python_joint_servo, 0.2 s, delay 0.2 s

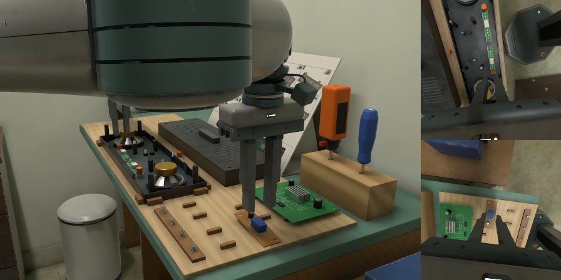R joints 106 72 -108 116 -88 85 142, 497 -435 868, 0 0 -100, -99 16 0, 30. L joints 93 27 -91 124 92 -89 -2, 464 69 877, 1 1 -100, -99 14 0, 17. Torso joints 610. Base. Camera 97 -878 1167, 54 78 -31, 82 -57 -1
right.servo_j([1.842, 1.263, -1.889, 2.030, -1.529, 1.481, 2.481])
right.gripper.move(0.030)
left.servo_j([1.618, 0.479, -1.591, 2.166, 1.598, -1.553, -0.027])
left.gripper.move(0.017)
torso.move(0.610)
base.move(0.000, 0.000, 0.000)

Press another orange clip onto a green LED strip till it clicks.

right.servo_j([1.843, 1.263, -1.888, 2.030, -1.527, 1.483, 2.480])
left.servo_j([1.642, 0.561, -1.573, 1.911, 1.638, -1.579, -0.365])
left.gripper.move(0.024)
torso.move(0.609)
